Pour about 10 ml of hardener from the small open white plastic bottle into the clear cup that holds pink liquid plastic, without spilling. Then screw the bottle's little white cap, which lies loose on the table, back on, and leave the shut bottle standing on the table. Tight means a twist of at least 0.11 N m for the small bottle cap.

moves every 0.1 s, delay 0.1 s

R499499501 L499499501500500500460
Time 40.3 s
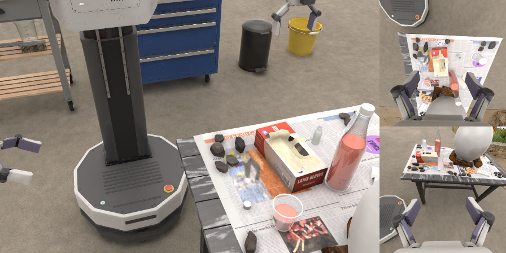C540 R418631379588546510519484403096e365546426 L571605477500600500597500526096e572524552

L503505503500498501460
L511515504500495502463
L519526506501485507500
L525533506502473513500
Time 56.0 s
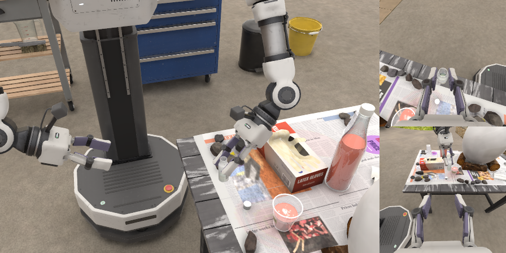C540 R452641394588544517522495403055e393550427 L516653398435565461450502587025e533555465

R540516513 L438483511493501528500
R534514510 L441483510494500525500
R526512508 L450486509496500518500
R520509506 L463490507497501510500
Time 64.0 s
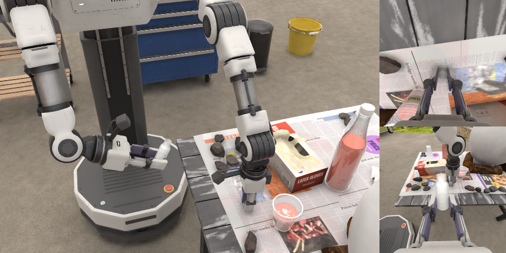C540 R479653402589542520523499403024e414564432 L539696402500600500491500600021e520589459

L491442503500499505500
L483434503499498508500
L475433503499497511500
L466435503498496513500
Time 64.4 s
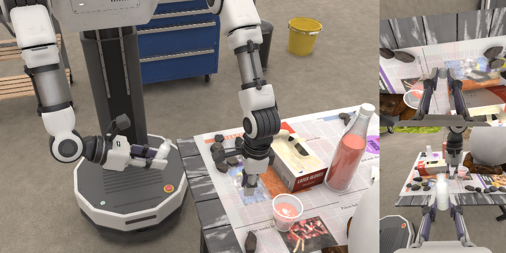C540 R479653402589542520523499403024e414564432 L536676402495600498490501599021e521567458

L459439504498496513500
L453443505498496513500
L449445505499497513500
L447447505498497513500
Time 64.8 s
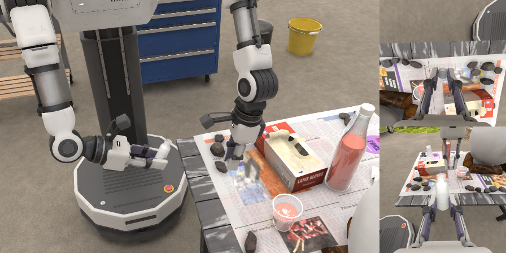C540 R479653402589542520523499403024e414564432 L522653403480598494484502599021e517544462

L448448504498497513500
L448454504498497512500
L449462503499497511500
L458482502
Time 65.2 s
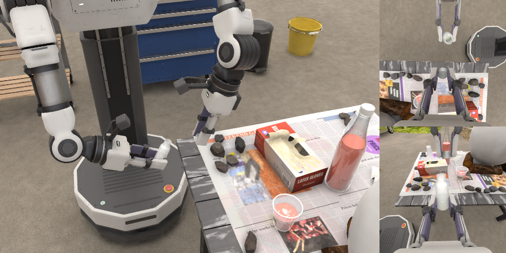C540 R479653402589542520523499403024e414564432 L503634405466593490479502598021e507528466

L469500499500500504500
L480512498
L488514498
L494509500
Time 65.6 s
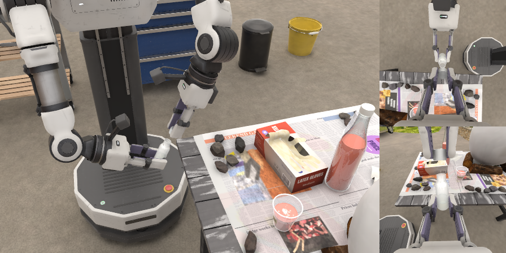C540 R479653402589542520523499403024e414564432 L490631405460591490478501598021e499526466

hold
L499500502
L499499502
hold
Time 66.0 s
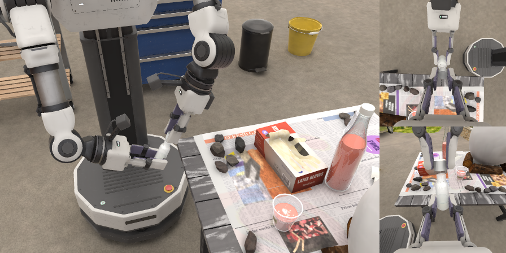C540 R479653402589542520523499403024e414564432 L488634405460591490478501598021e498528465

hold
hold
L498501500
L496503500
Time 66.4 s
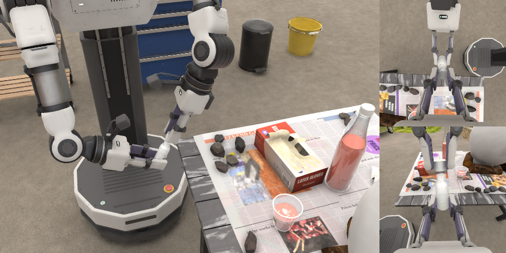C540 R479653402589542520523499403024e414564432 L488634405460591490478501598021e498528465

L495504500
L496503500
L498502500
hold
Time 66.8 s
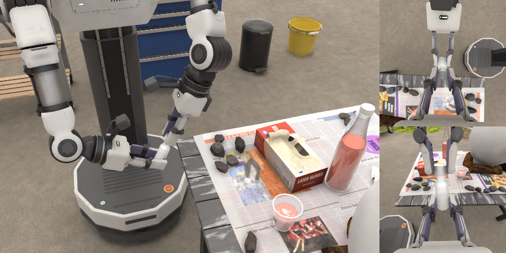C540 R479653402589542520522499403024e414564432 L487635404460591490478501598021e497529464

hold
hold
L500500502
hold
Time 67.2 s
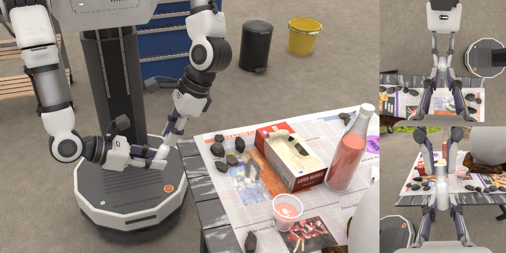C540 R479653402589542520522499403024e414564432 L487635404460591490478501598021e497529464

hold
L500500501
L500500500
L499500500
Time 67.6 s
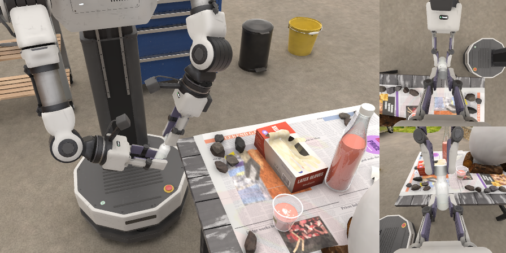C540 R479653402588542520523499403024e414564432 L487635404460591490478501598021e497529464

hold
L498499501
hold
L498499502
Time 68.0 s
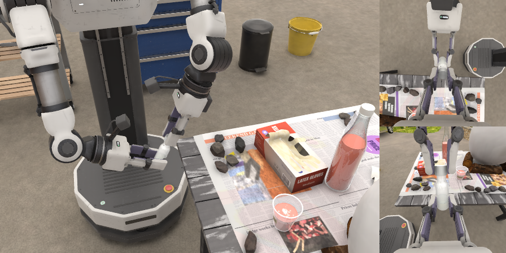C540 R479653402589542520522499403024e414564432 L487635404460591490478501598021e497529464

L498500502
L499500503
hold
L500501502
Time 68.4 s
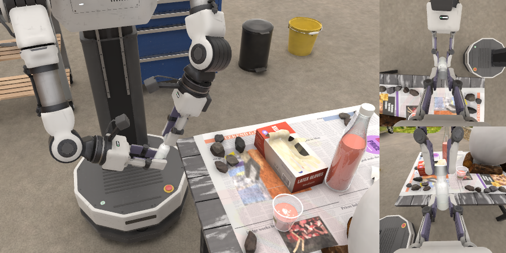C540 R479653402589542520523499403024e414564432 L487635404460591490478501598021e497529464

hold
L499501501
L499500501
hold
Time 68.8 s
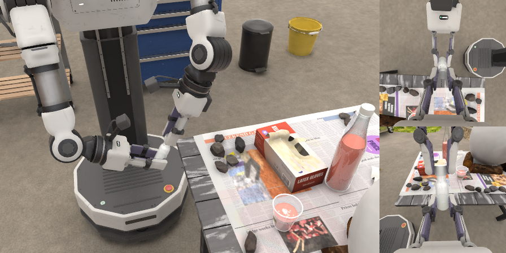C540 R479653402588542520523499403024e414564432 L487635404460591490478501598021e497529464

L499500501
hold
hold
L500501501
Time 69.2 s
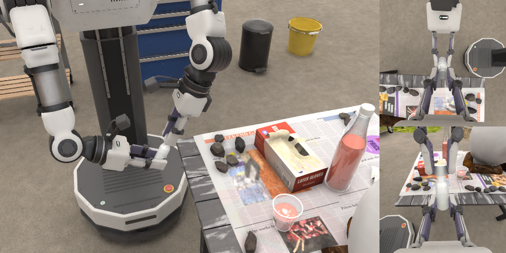C540 R479653402589542520522499403024e414564432 L487635404460591490478501598021e497529464

L501501501
L501500501
L500500500
L498499500
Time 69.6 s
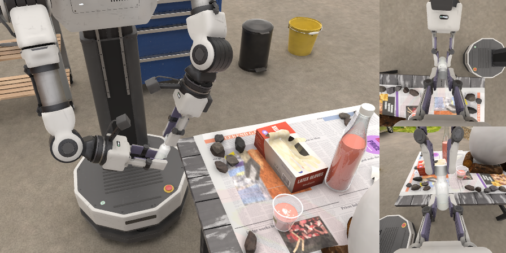C540 R479653402588542520522499403024e414564432 L487635404460591490478501598021e497529464

hold
L497499501
hold
L498499502
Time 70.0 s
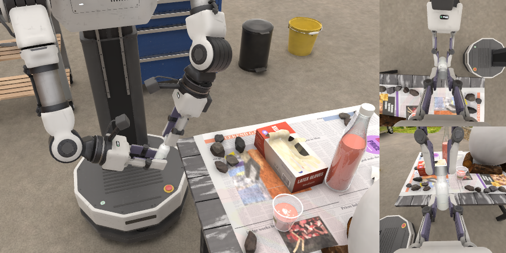C540 R479653402589542520522499403024e414564432 L487635404460591490478501598021e497529464

L499499503
hold
L500500503
L501500503
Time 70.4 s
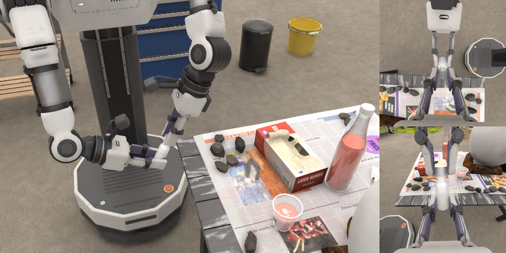C540 R479653402589541520523499403024e414564432 L487635404460591490478501598021e497529464

L501500502
L500500501
hold
L498499501
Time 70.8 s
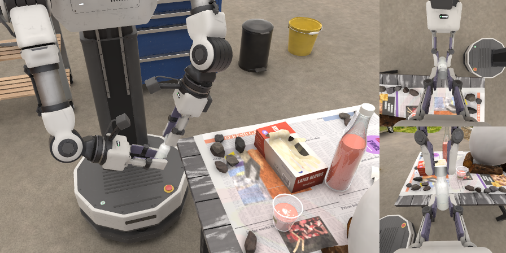C540 R479653402589542520523499403024e414564432 L487636404460591490478501598021e497529464

hold
hold
hold
R500499501 L499501501
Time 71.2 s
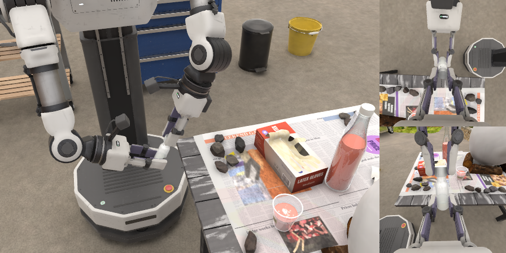C540 R479653402589542520523499403024e414564432 L487636404460591490478501598021e497529464

L498503501
L497504501
L497503501498503500500
L498502501491519498500
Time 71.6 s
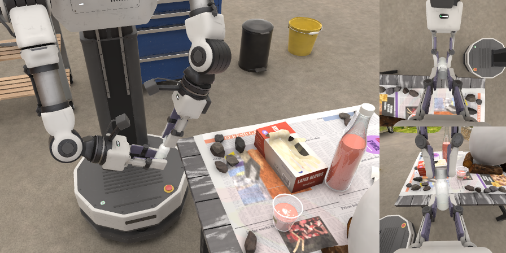C540 R479653402589542520523499403024e414564432 L487637404460591490478501598021e497530464

L499500502483538496500
L499500502478550494500
L499500502477553494500
L499500502477553494500
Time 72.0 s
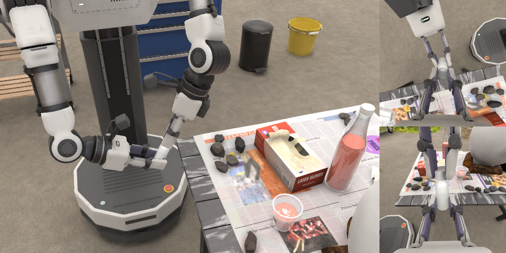C540 R479653402589542520523499403024e414564432 L486637404460591489518519596021e497530464

L499500502477553494500
L499501502477553494500
L499501502476554494500
L499500502476554494500
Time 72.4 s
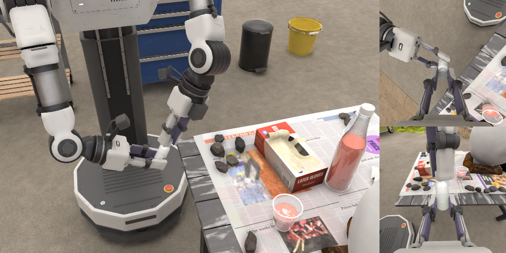C540 R479653402589542520523499403024e414564432 L486637404459591489575540553021e497530464

L499500502476553493500
R500498501500500500500 L499500502476553493500
L499500502477553493500
L500500502477554494500
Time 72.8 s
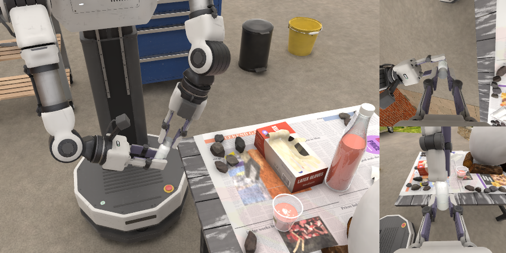C540 R479653402588542520523499403024e414564432 L486637404460591489590537479021e497530464

L500501501477554494500
L500501501476554494500
L499500501476553493500
L499500501476554493500
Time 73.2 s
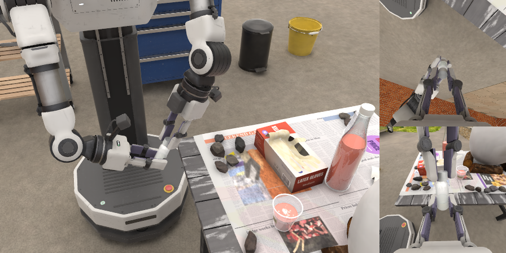C540 R479653402588542520523499403024e414563432 L487638404459591490554514417021e497531464

L499500501477553493500
L499501501477553494500
L499501501478550494511
L499500501485534496500
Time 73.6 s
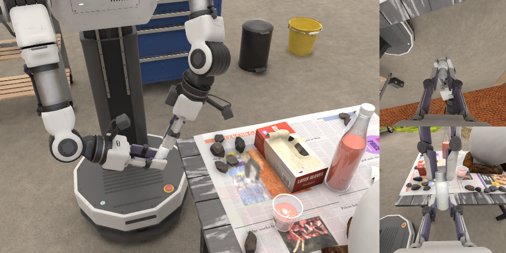C540 R479653402588542520523499403024e414563432 L486638404460591490486483402021e497531464

L499500501493516498500
hold
L500499502501497500500
L500499502509480502500
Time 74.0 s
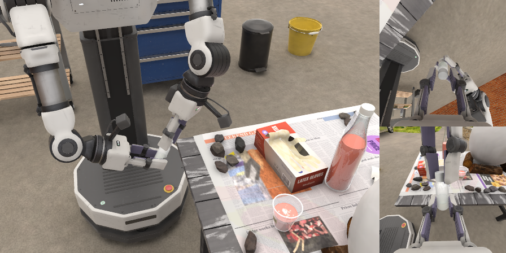C540 R479652402588542520523499403024e414563432 L486638404460591490457471414032e497531463

L499498502517462504500
L499498501522450506500
L499499501523448506500
L499499501523447506500
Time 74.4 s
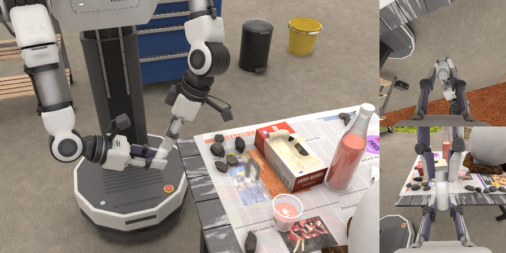C540 R479653402588542520523499403024e414563432 L486638404460591490496487401032e497531463

L499499501523447506500
L499499501523447506500
L500499502523447506500
L500499502523447506500
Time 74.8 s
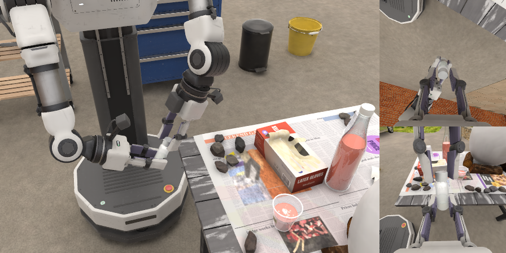C540 R479653402588542520523499403024e414563432 L486638404460591490561518423032e497531463

L500499501523447507500
L499499501523447507500
L499500501523448507500
L499499501524447506500
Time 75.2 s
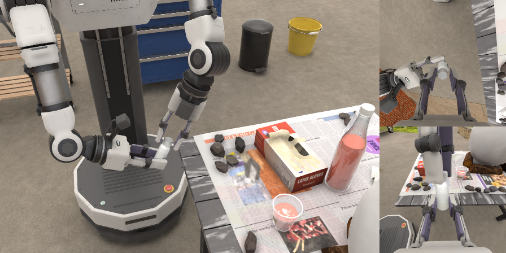C540 R479653402588542520523499403024e414563432 L486638404460591489591539488032e497531464

L500499501524447506500
L500499501524447506500
L499499502521451506500
L499499502514466504500
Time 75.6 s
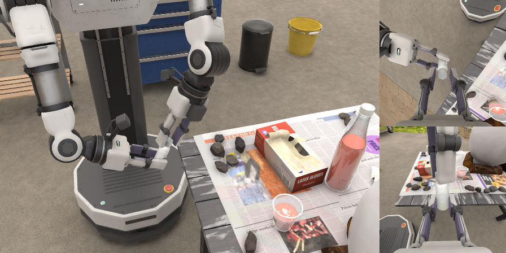C540 R479653402588542520523499403024e414563432 L486638404460591490570538560032e497531463

L499499501506485502500
hold
L500500501500500500494
hold
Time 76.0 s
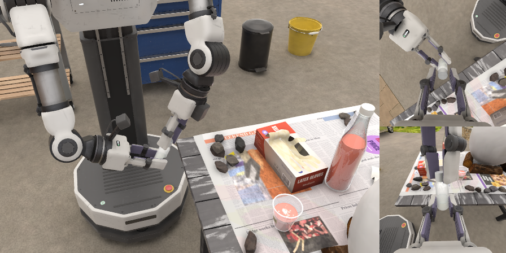C540 R479653402588542520523499403024e414563432 L486638404459591489547531582032e497531463

hold
hold
L499499502500500500492
hold
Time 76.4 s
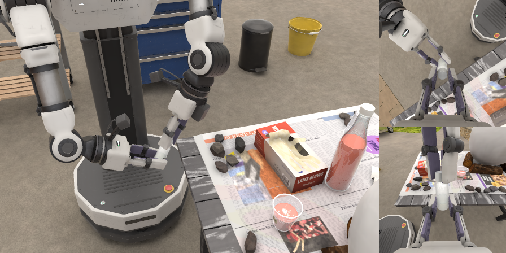C540 R479653402588542520523499403024e414563432 L486638404460591489547531582026e497531463

hold
hold
L499499501492518498495
L499499501485535496500
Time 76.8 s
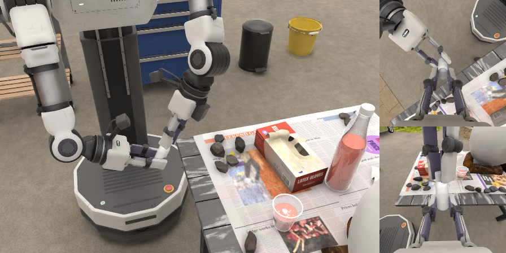C540 R479653402588542520523499403024e414563432 L486638404460591489547531583021e497531463

L499499501480546495500
L499499502479548495500
L499499502479547495500
L500499502479548494500
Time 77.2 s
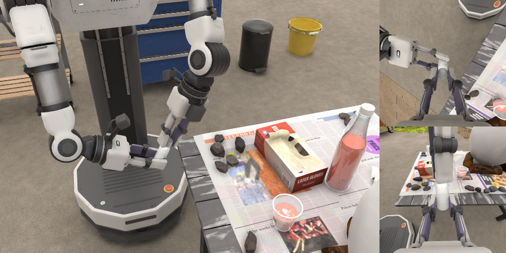C540 R479652402588542520523499403024e414563432 L486638404459591490582541540021e497531463

L500499502479548494500
L499499502479548494500
L499499502479547495500
L499499501480546495500
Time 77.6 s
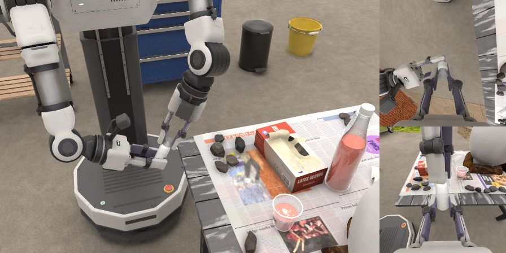C540 R479652402588542520523499403024e414563432 L486638404460591489589536472021e497531463

L499499501484538496500
L499499502487530496500
L499499502489524497500
L500499502490522498500
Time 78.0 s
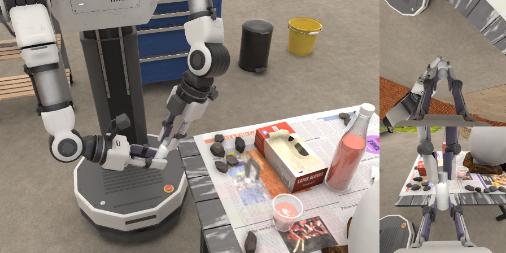C540 R479652402588542520523499403024e414563432 L486638404460591490563519425021e497531463

L500499502491522498500
L500499502491522497500
L499499502491522497500
L499499502491522497500
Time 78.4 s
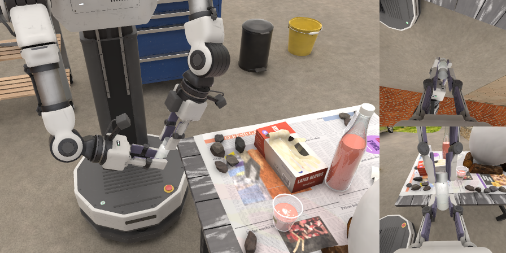C540 R479653402588542520523499403024e414563432 L486638404460591490539507408021e497531463

L499499502491522498500
L499499501491521498500
L499499501492516498500
L499499502495512499500
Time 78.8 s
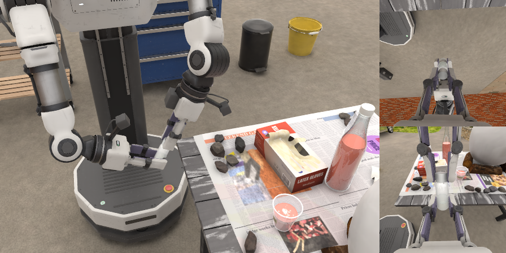C540 R479652402589542520523498403024e414563432 L486638404460591490511494401021e497531463

L500499502496509499500
L500499502497508499500
L500500502497507499500
L500500501497507499500
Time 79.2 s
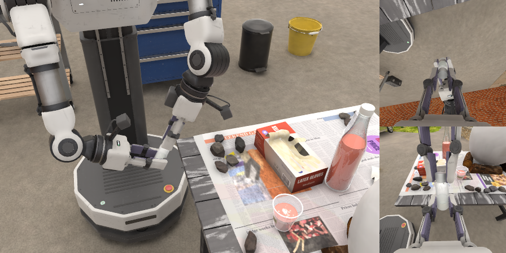C540 R479653402588542520523499403024e414563432 L486638404460591490498488401021e497531463

L499499501497507499500
L499499501497508499500
L499499502496508499500
L500500502496508499500
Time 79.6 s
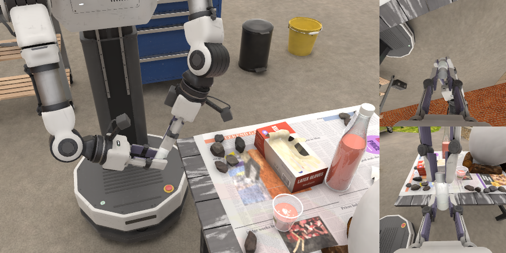C540 R479653402589542520522499403024e414563432 L486638404460591490489484402021e496531463

R500499501500500500500 L500499501500499500500
hold
R499499501 L499499501
hold
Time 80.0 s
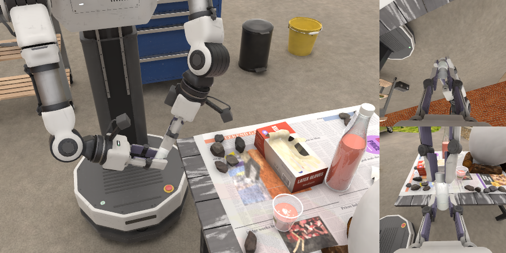C540 R479653402588542520523499403024e414563432 L486638404460591489486483402021e497531463

hold
R500499501500501500536
hold
hold
